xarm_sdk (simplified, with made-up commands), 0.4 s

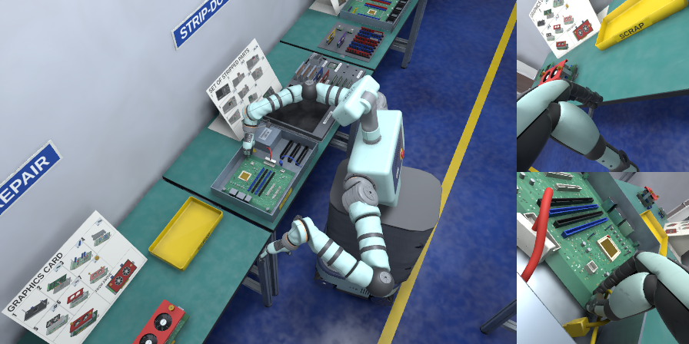R 603 10 27, 0 1 -100, 2 100 1, 2, tips 13 29 105, 13 49 106, 6 38 53. L 319 489 113, 0 0 -100, -87 -50 0, 81, tips 13 10 103, 18 -89 104, 3 -90 105. Base. Camera 81 1096 1511, 24 -54 -80, -94 -33 -6
right.set_servo_cartesian([602.7, 10.2, 26.5, 179.6, 0.1, 178.7])
right.set_gripper_position(16)
right.move_thumb(13.2, 28.9, 105.3)
right.move_index(13.5, 48.6, 106.0)
right.move_middle(5.5, 37.6, 52.6)
left.set_servo_cartesian([318.8, 488.5, 113.0, 179.8, 0.2, -59.9])
left.set_gripper_position(850)
left.move_thumb(12.7, 10.3, 103.3)
left.move_index(17.8, -89.1, 104.3)
left.move_middle(3.4, -89.5, 105.2)
base.move(0.0, 0.0, 0.0)

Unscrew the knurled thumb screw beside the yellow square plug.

right.set_servo_cartesian([602.6, 10.9, 25.9, 180.3, 0.2, 151.7])
right.set_gripper_position(121)
right.move_thumb(13.2, 22.1, 104.2)
right.move_index(12.7, 57.0, 105.2)
right.move_middle(5.5, 36.6, 61.4)
left.set_servo_cartesian([318.7, 488.6, 112.8, 179.8, 0.2, -59.9])
